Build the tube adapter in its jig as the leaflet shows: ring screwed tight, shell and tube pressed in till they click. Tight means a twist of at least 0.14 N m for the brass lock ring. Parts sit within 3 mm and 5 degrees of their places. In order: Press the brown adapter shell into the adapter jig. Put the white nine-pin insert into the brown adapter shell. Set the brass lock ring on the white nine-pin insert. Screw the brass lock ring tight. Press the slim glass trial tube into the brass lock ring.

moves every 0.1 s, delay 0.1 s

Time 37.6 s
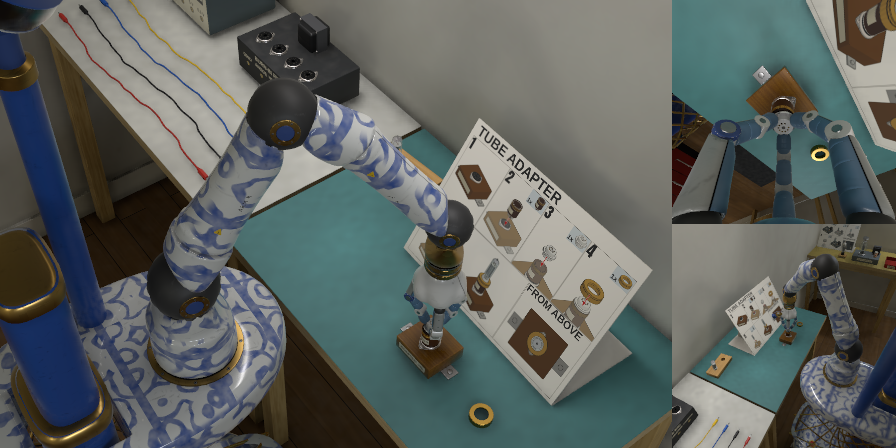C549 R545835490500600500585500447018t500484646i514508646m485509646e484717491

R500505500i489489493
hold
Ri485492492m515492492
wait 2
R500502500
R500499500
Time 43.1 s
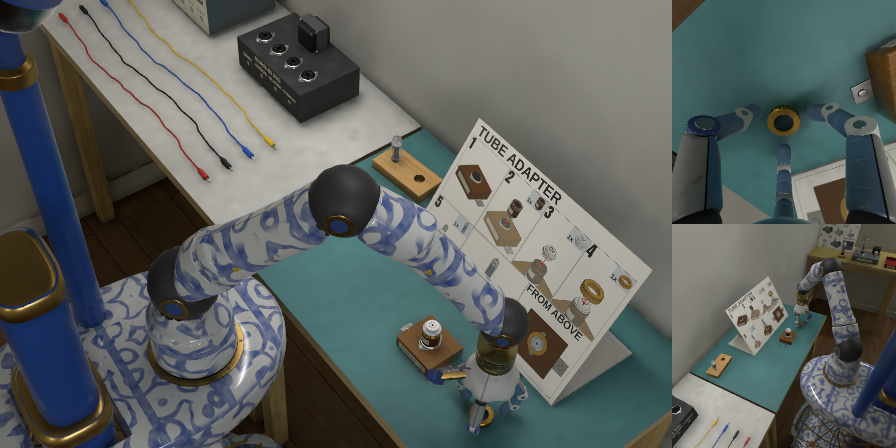C549 R564851457500600500540500591058t500463647i532519647m468518646e505732466

R500504500t500501500i499499500m501499500
R500502500t500505499i494497499m506497499
Rt500498501i502501501m498501501
hold
Rt500503501i498499501m502499501
Rt500511500i491495500m508495500
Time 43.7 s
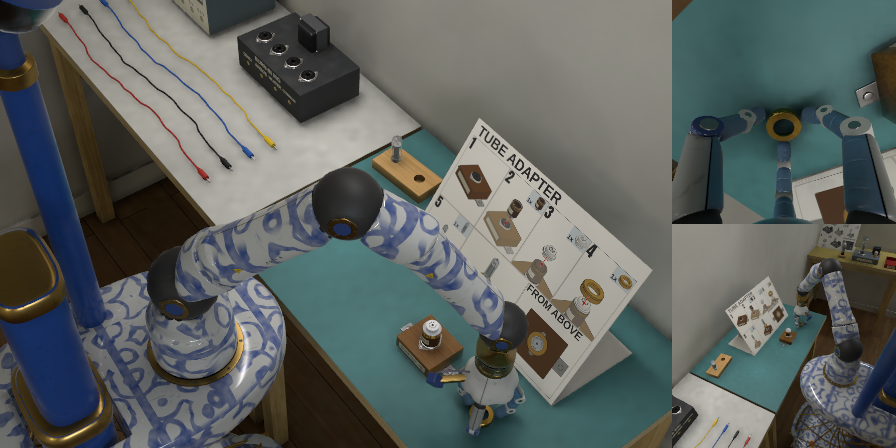C549 R564853457500600500540500591050t500466646i528516646m472516646e506733465

Rt500512500i490494500m510494500
Rt500502499i497498499m503499499
Rt500504498i494496497m507496497
Rt500508496i489494495m511494495
Ri489494495
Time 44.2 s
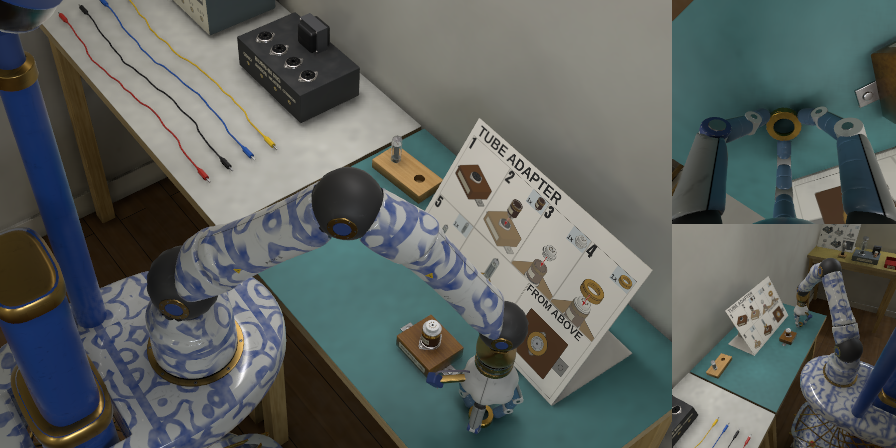C549 R564853457500600500540500591038t500473647i523513647m477513646e506733465

hold
hold
R500495500t500508497m510494496
R500489500499498500500t500509497
R498484503499492500500i489494495m511493495
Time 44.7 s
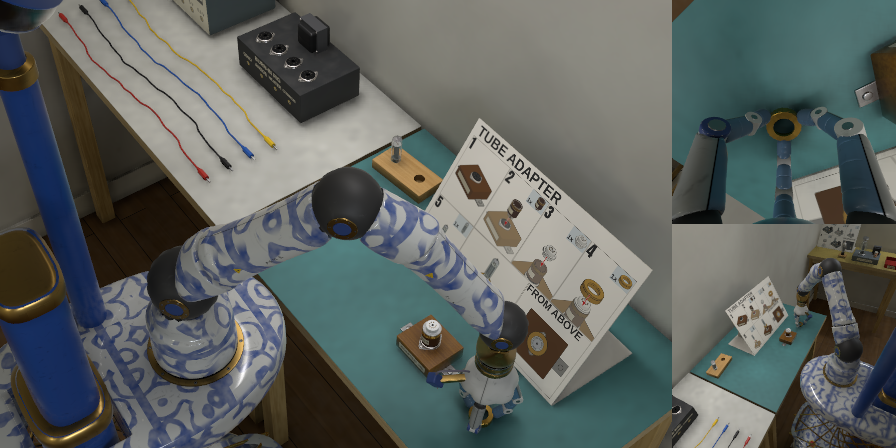C549 R564852457500600500540500591036t500474646i522513646m478513646e506733466

R495481507500483500500i489493495
R492478513501472500500
R489474518500461500500t500510496i488493494m513493494
R486472525500452500500t500512496i486492494m514492494
R483469530500446500500t500512495
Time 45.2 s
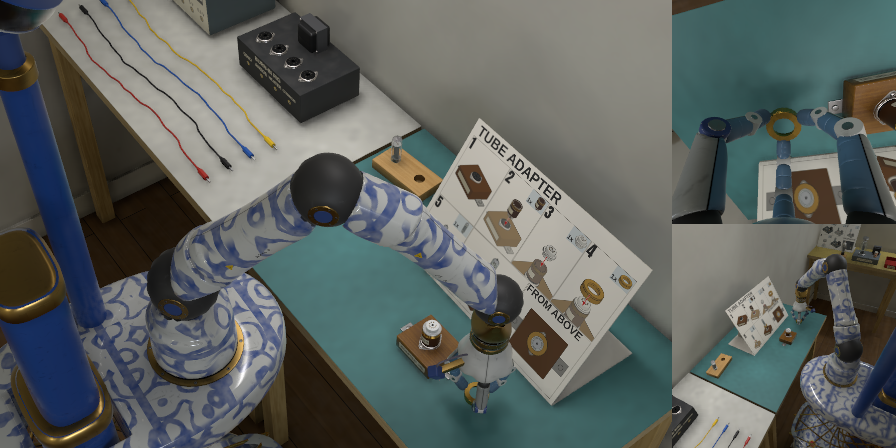C549 R561841463500600500500500600036t500474646i522513646m478512646e498726466

R480469533500444501500
R479469535500443501500
R479474536501444501500
R479482535501445501500
R483495529501451501500
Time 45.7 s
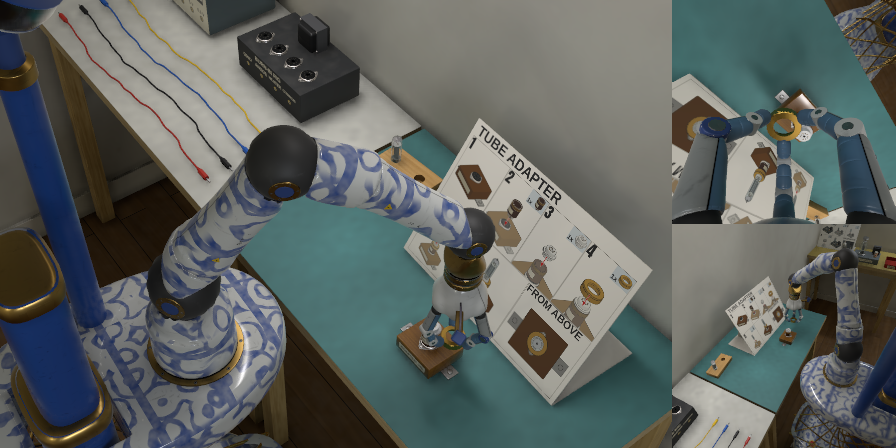C549 R550825481501600499414501551035t500475646i522513646m478513646e484716468

R488507521500461501500
R494512512501473501500
R497512505501484501500
R499507501501493500500i486491493m514492493
hold
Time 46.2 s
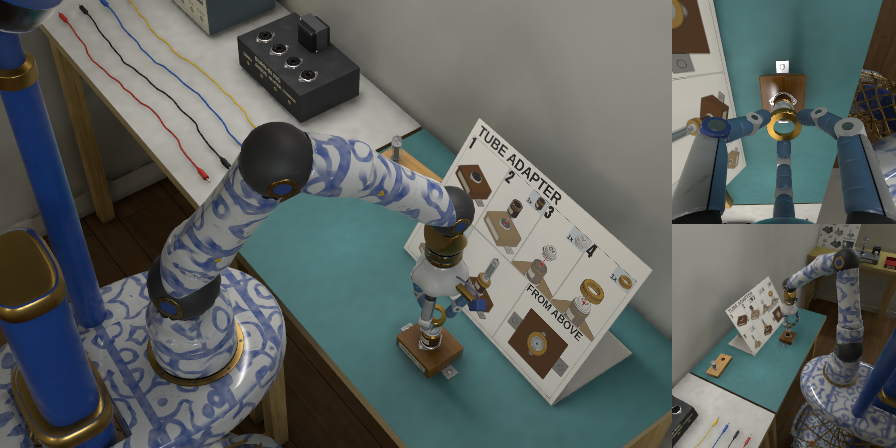C549 R545828490500600500401500488035t500475646i522513646m478513646e484715468

hold
hold
R500505500499500500500
R500509501498500499500
R500510501
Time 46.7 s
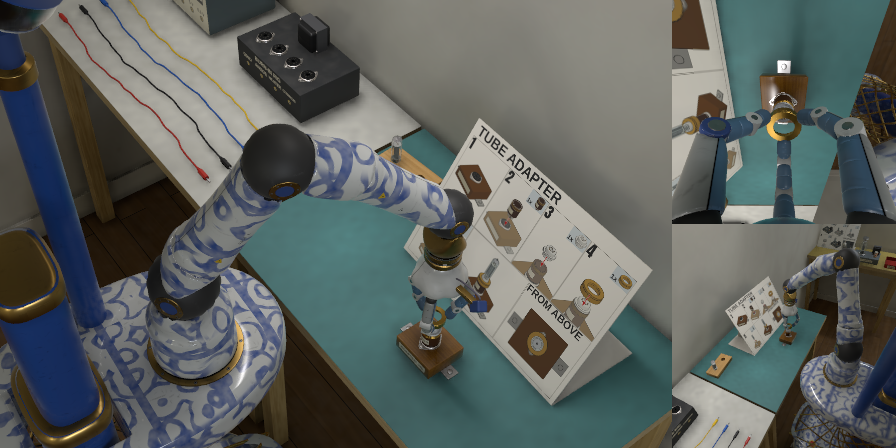C549 R545830491500600499401500486035t500474646i522512646m478513645e485716468

R500510501
R500509500
R501507500
R500505500
R500504500
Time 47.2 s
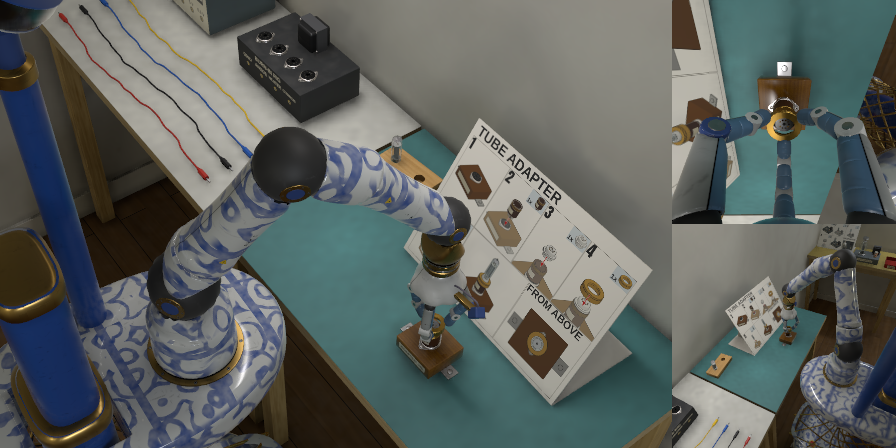C549 R545835491501600498401501486035t500474646i522512646m478513645e488718468

R500504500
R500503500
R500503500
R500503500i485492493m512492494
hold
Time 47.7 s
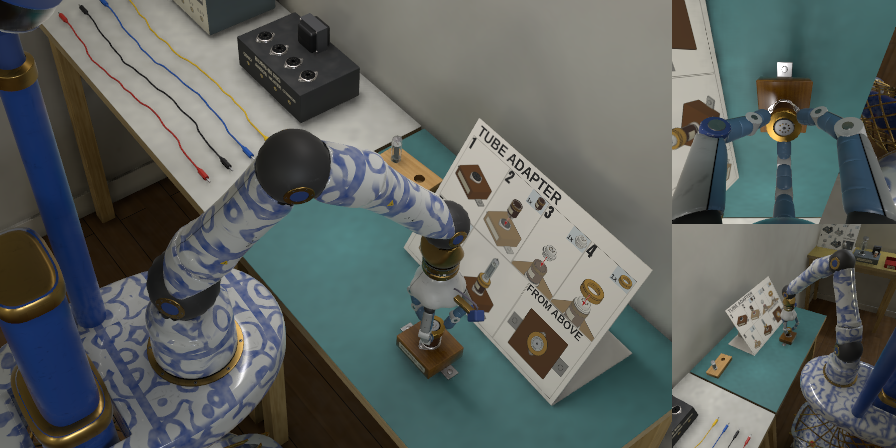C549 R545836491501600499401501486035t500474646i523512646m479512645e489718468

hold
R500500500
R500499500499500499500
R499499501495500496500
R498500502492500493500m512492496
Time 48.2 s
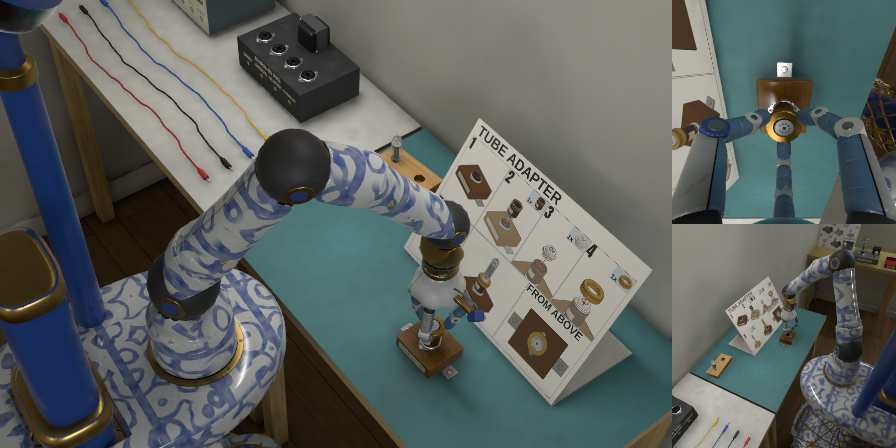C549 R545836491501600498401501486035t500474646i522512646m478512644e488718468

R498501502494500494500
R499502500
R501503500
R501503500
hold
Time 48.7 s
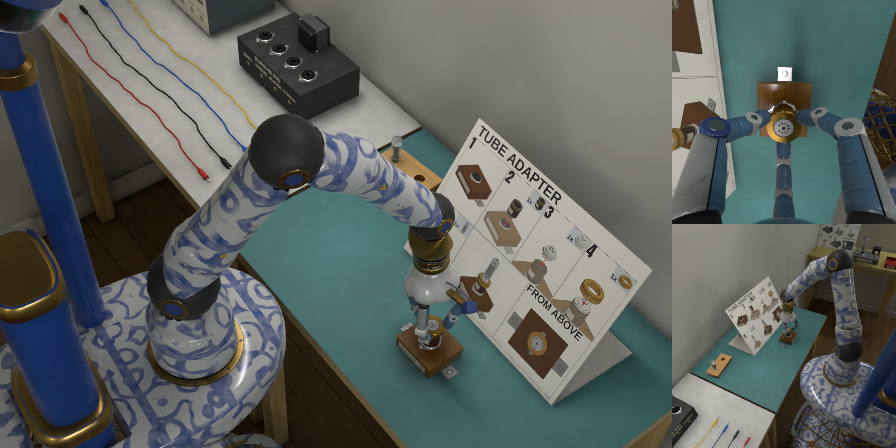C549 R544837491509599491401507486035t500474646i522513646m478512645e486717473

hold
Rt500509497i489493495m510493496
Rt500503499i496498499m503498499
R500501499t500499500i501500500m499500500
Rt500499500i501500500m499501500
Rt500498500i501501500m499501500
Rt500498500i502501500m499501500
R500500500t500497500i503502500m497501500
hold
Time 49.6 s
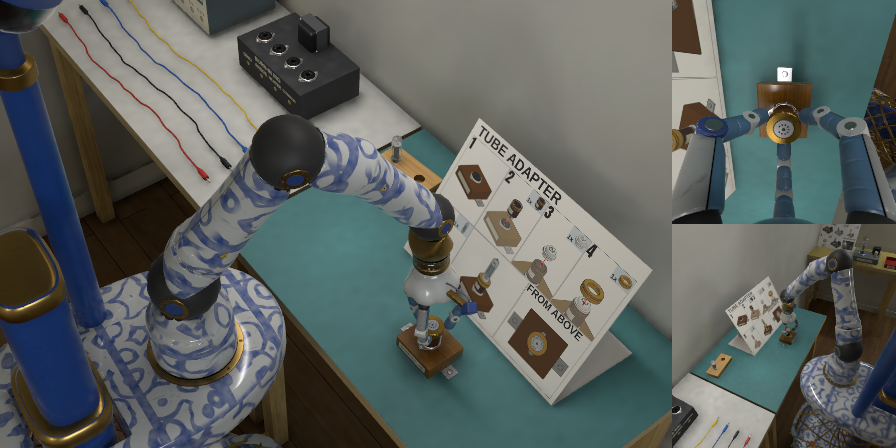C549 R544837491509599491401507486041t500471646i525514646m475514646e487717473

R500500500500499501500t500498500m498501500
R501500500501495502500t500498500i502501500
R501500499503491504500t500502501i499499501m501500501
R501499499504489505500t500508501i493496501m506497501
R500499499504489504500t500511500i490494500m509495500e505505485
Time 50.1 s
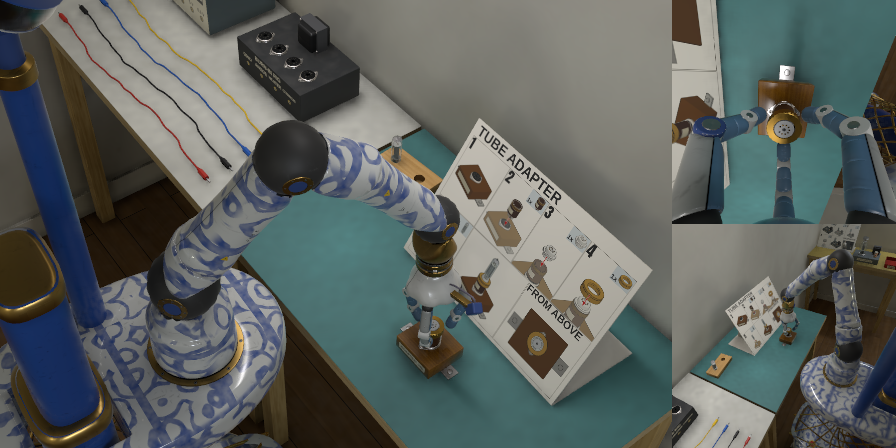C549 R544837491505600494403503477045t500470647i527515647m474515646e488717471

R500500500502493502500t500503499i496498499m504498499
R500500499t500507497i491495496m509495496
Rt500512494i486491492m516492492
Rt500514494i484490492m518491492
R500499500501502500500
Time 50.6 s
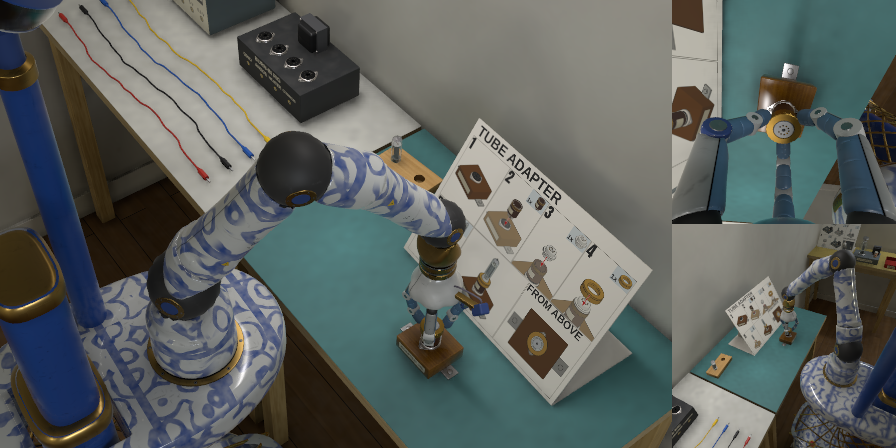C549 R544837491503600496405501469035t500475646i522513646m477512646e489719467

R500499500501513500500m518491492
R500499500501527500500i484491492
R500499500502540500500i483491492
R500499500502548500500t500515494i482491491m519489491
R500499500502552501500i481490490m519489490
